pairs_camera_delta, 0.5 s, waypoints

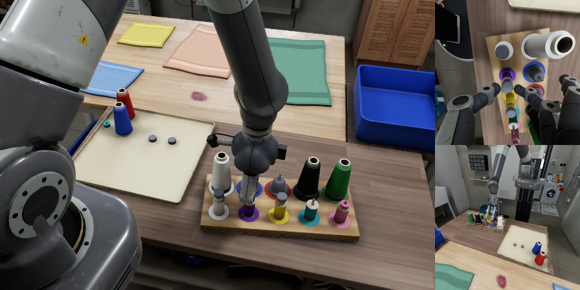R 78 105 900, 0 74 68, 26 -65 71, 27, tips 0 -26 176, 30 108 169, 0 24 178, -30 108 169. Base. Camera 1620, 0 -73 -68

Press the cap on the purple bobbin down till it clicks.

position x=+0 y=-11 z=-10 rotation rx=+2.1 ry=+0.4 rz=-0.4 grip=+1 thumb thumb_x=+0 thumb_y=+0 thumb_z=+0 index index_x=+0 index_y=+15 index_z=-11 middle middle_x=+0 middle_y=+0 middle_z=+0 ring ring_x=+0 ring_y=+16 ring_z=-12 | base forward=+0 left=+0 turn_left=+0.0
